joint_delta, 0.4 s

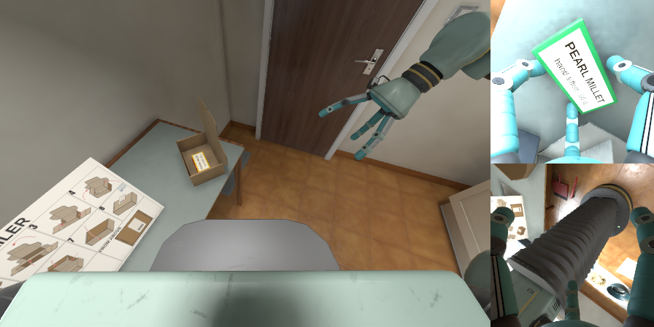R joints 104 67 -91 104 -84 102 -49, 418 -272 363, -10 54 -84, -58 -72 -39, 142, tips 0 -82 147, 71 41 147, -71 41 147. L joints 115 128 -126 65 -120 82 -33, -23 752 27, 0 0 -100, 66 75 0, 80, tips 0 55 147, 38 -22 147, -40 -23 147. Torso joints 462. Base. Head 0 54. Camera 96 0 668, 59 0 -81, 0 -100 0

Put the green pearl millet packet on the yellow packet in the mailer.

Rt500500500i500500500m500500500 L501501499500499498502477t500482498i490506498m509506498 B500500500 E499500
